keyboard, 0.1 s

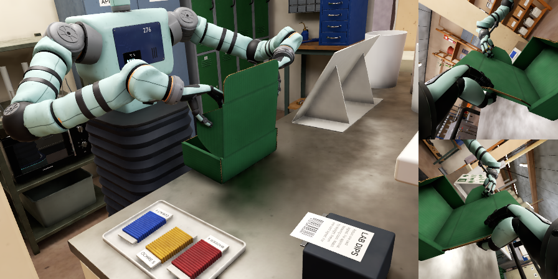R -8 264 753, 47 88 0, 76 -41 50, 35, tips 10 16 104, 18 62 105, 4 65 104. L 164 264 914, -3 88 -47, 55 41 73, 13, tips 12 -30 101, 18 -51 103, 4 -61 104. Base. Camera 456, -4 39 92, 100 9 0

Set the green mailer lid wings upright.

R> z11 thumb 0 -2 0 index 0 1 0 L> x1 thumb 0 2 1 index 0 -1 1
